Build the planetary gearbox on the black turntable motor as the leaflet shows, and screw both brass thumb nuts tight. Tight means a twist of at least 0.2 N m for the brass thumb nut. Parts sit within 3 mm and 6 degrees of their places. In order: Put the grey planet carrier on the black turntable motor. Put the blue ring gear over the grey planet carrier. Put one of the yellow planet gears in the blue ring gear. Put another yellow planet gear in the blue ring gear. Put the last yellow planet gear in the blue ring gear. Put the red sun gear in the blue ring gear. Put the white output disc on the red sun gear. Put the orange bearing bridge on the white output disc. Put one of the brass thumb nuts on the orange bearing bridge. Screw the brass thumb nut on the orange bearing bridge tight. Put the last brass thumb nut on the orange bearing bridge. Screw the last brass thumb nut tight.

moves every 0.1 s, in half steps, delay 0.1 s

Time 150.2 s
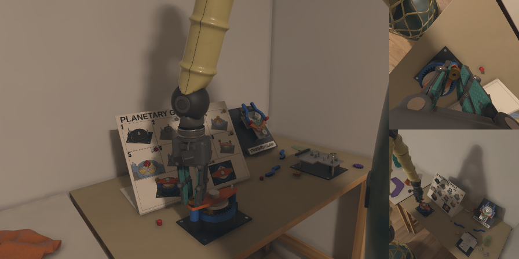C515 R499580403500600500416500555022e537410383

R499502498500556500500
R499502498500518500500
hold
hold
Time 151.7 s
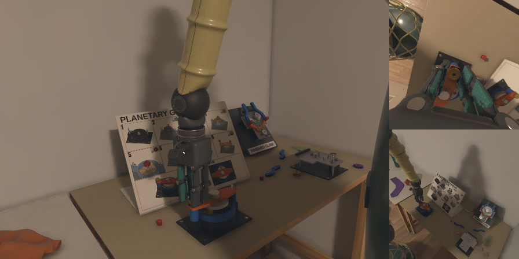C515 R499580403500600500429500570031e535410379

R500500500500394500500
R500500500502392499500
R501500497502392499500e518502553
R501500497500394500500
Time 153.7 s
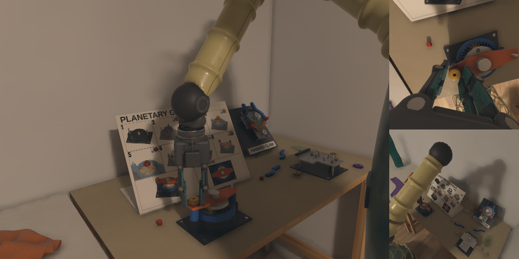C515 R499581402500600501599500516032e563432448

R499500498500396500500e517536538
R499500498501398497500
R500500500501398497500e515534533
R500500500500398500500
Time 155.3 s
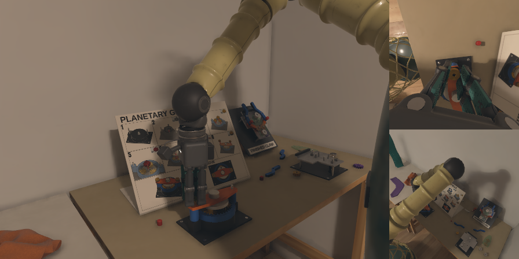C515 R499581403500600500475500597023e570446463

R499500498500582500500
R500500500500600500500e490476478
R500500500498602501500
R500500500498602501500e488470473
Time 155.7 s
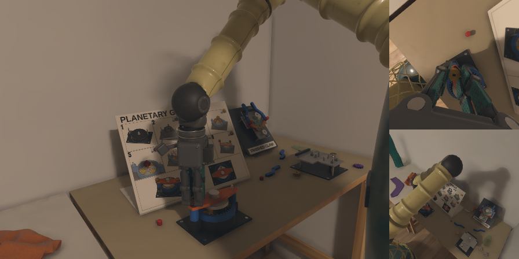C515 R499581403500600500527500596023e569443460

R500500500501604502500e484468470
R499500498501604502500
R499500498500602500500
R499500498500602500500e480464456
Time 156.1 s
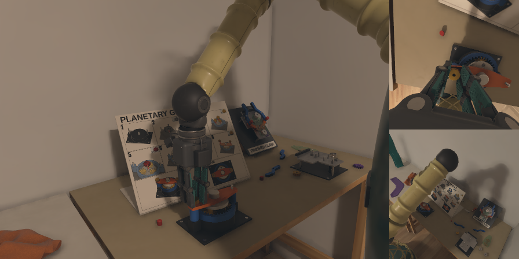C515 R499581403500600500592500540023e564434451

R499500498500604500500
R500500500500604500500
R499500498501602502500e474458444
R499500498501602502500
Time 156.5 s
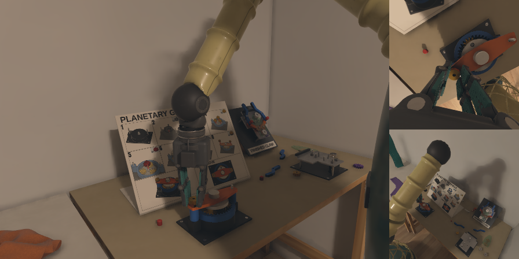C515 R499581403500600500596500472023e561428443

R499500498500602500500
R499500498500602500500
R499500498500602500500
R499498498500602500500e469468422
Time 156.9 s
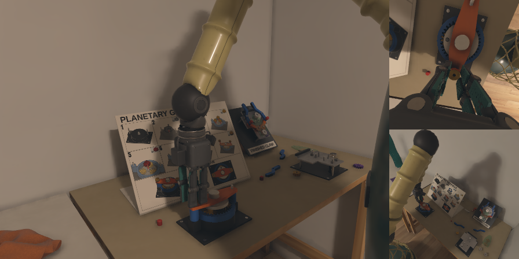C515 R499581403500600500547500412023e554419428

R499498498500602500500
R499498498500602500500
R499498498501602502500e473482431
R499498498501602502500
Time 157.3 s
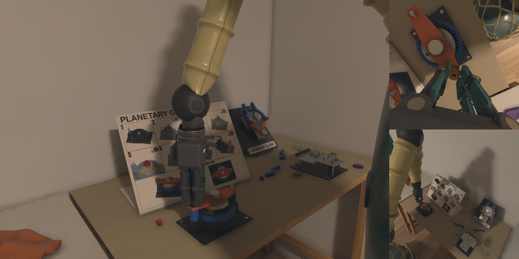C515 R499581403500600500471500404023e547413412

R499498498500602500500
R499498498500602500500
R499498498500602500500
R499498498500602500500
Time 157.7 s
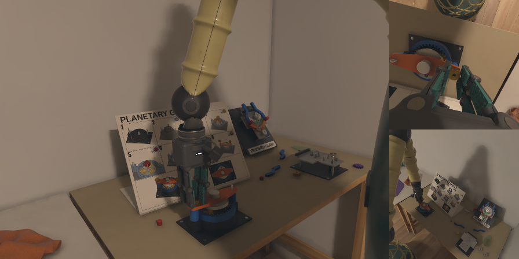C515 R499581403500600500411500454023e542411398

R499498498501602502500
R499500498501602502500
R499500498501602502500e487500457
R499500498501602502500
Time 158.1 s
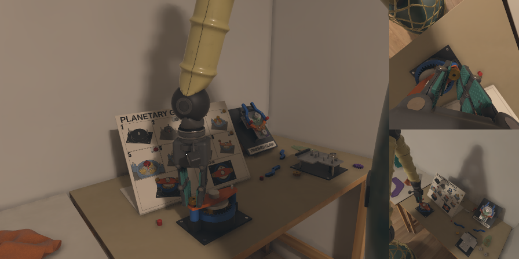C515 R499581403500600500405500531022e537410387

R499500498498594501500
R499500498500558500500
hold
R499498498500502500500
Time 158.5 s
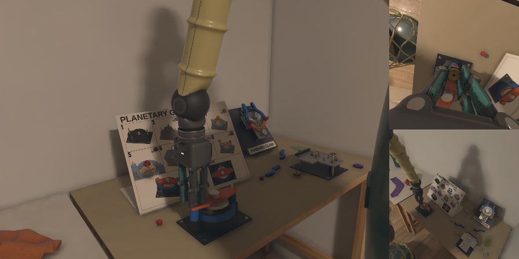C515 R499581403500600500443500582022e535411379

hold
R499498498501498502515
R499498498501498502509
hold
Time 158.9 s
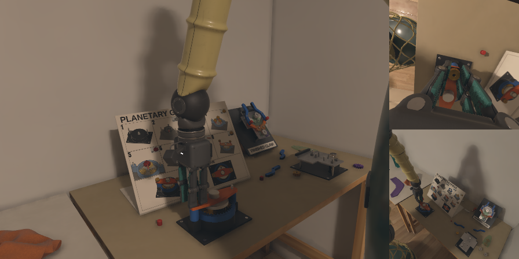C515 R499581403500600501444500583029e535411378

hold
R500500500500490500500
R502500499499452498500
R502500499499414498500
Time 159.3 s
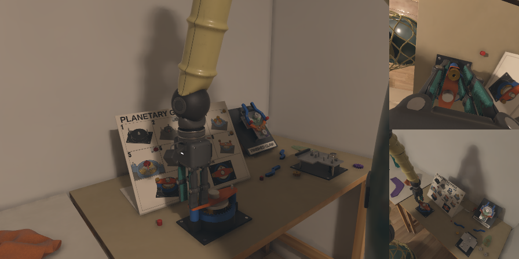C515 R499581403500600501442499581032e535410379

R500500500500396500500
R500500500500392500500
R500500500502392499500
R499500498502394499500
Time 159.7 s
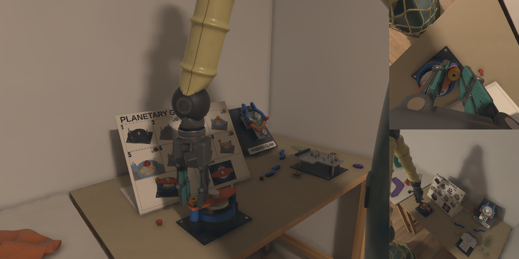C515 R499581403500600500401500510032e540410391

R499500498499394498500e520504559
R500500500499394498500
R501500502502394499500e523508560
R500500500502394499500
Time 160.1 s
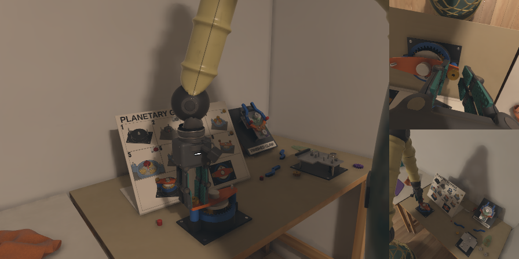C515 R499581403500600500419500442032e543411400

R499500498500394500500
R500500500500394500500
R501500502500394500500
R500500500502394499500e531530583
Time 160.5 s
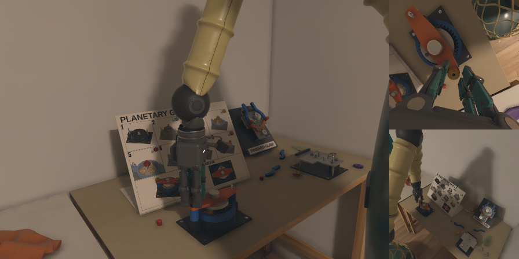C515 R499581403500600500488500401032e549414415

R500500500502394499500
R500500500500394500500
R500500500500394500500
R502500499502394499500e530544570
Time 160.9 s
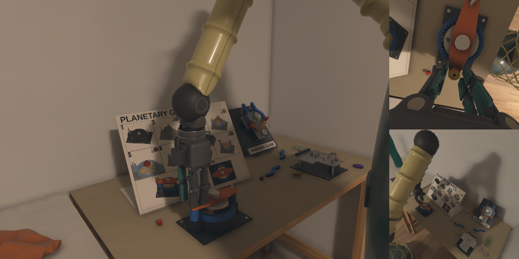C515 R499581403500600500565500424032e556422433

R499502498502392499500
R499502498501392497500
R500500500499394498500e524542553
R500500500500394500500e525542550
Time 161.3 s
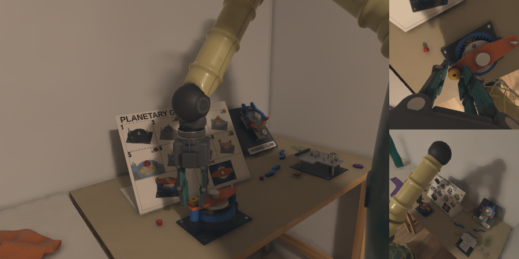C515 R499581403500600500600500496032e562431447

R500500500500396500500
R499500498500396500500e516536535
R499500498502398499500
R502500499502398499500e513532529
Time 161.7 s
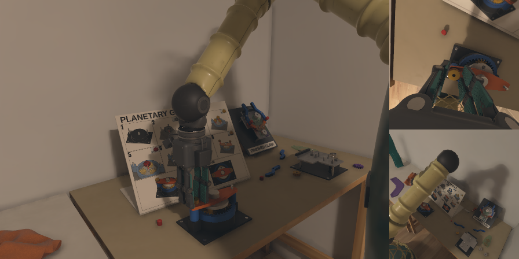C515 R499581403500600500572500570032e567439456

R500500500500398500500
R500500500499400498500e512530525
R499500498500428500500
R499500498500470500500
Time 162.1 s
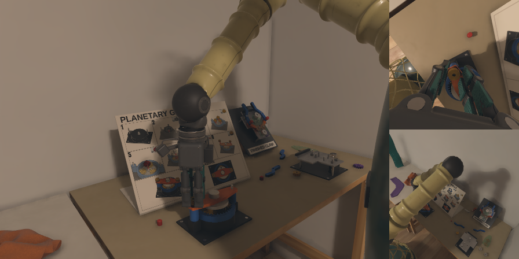C515 R499581403500600500502500600032e570446462

hold
hold
R500500500500502500468
hold
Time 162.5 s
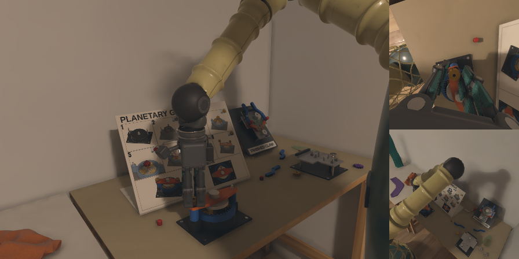C515 R499581403500600500489500599031e570447463

hold
hold
hold
R500500500500530500500
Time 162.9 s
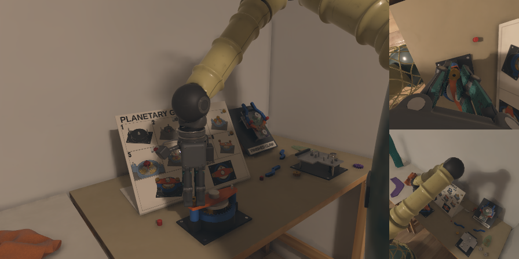C515 R499581403500600500489500599023e570447463

R500500500500574500500e493484485
R500500500500598500500
R500500500500602500500e489472476
R499500498500602500500
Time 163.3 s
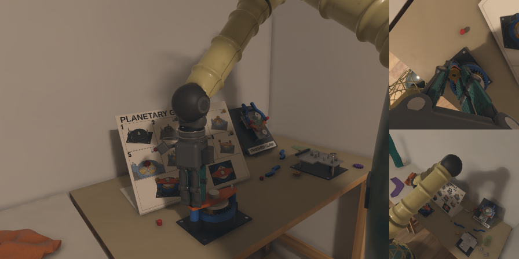C515 R499581403500600500544500590022e569443460

R499500498501602502500e487468471
R499500498501604502500
R500500500498604501500
R500500500500602500500e482464460
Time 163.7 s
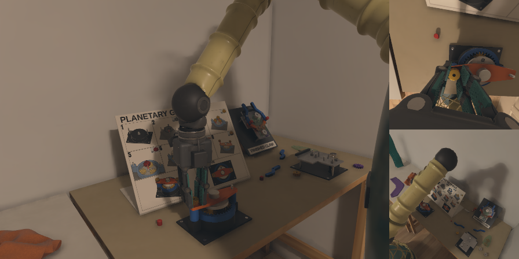C515 R499581403500600500595500532022e565436453

R499500498500602500500
R499500498501602502500e477460449
R499500498501602502500
R499500498500602500500
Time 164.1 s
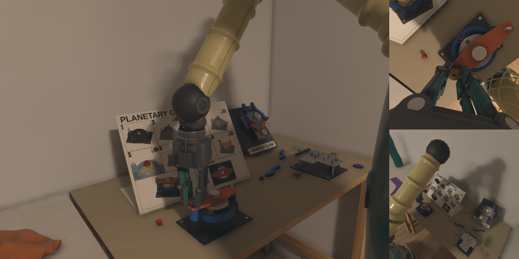C515 R499581403500600500589500455022e561428443

R499500498500604500500
R499500498500604500500e469460426
R499500498500602500500
R499498498500602500500
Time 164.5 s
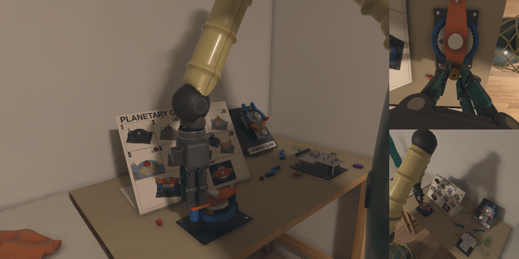C515 R499581403500600500530500405022e554420429

R499498498500602500500e469472422
R499498498500602500500
R499498498500602500500e472480429
R499498498500602500500
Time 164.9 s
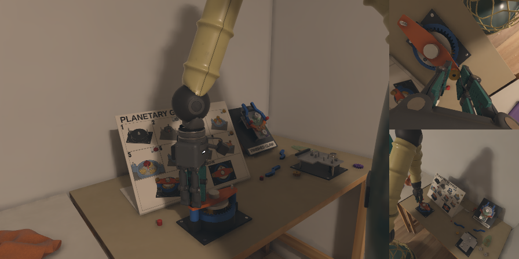C515 R499581403500600499454499411022e547414413

R499498498500602500500e478488437
R499498498500602500500
R499498498500602500500e479494444
R499498498500602500500e480494447
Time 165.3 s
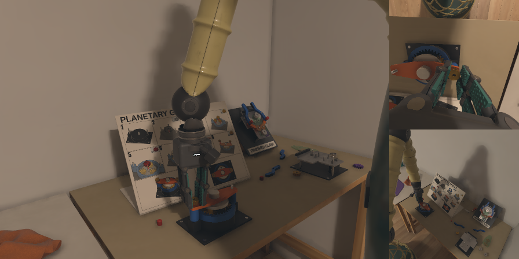C515 R499581403500600499404500471022e542411399

R499498498500602500500
R499498498500602500500e483498448
R499498498500602500500
R499498498500600500500e484500450
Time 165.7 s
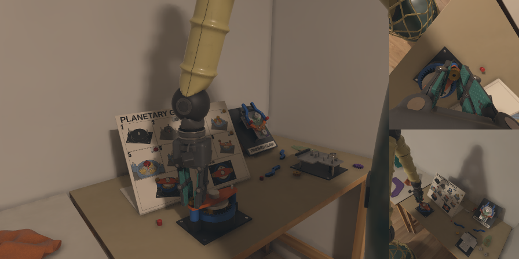C515 R499581403500600499412500548022e538410388

R498498496500600500500
R498498496502570499500e487502462
R499498498502528499500
hold
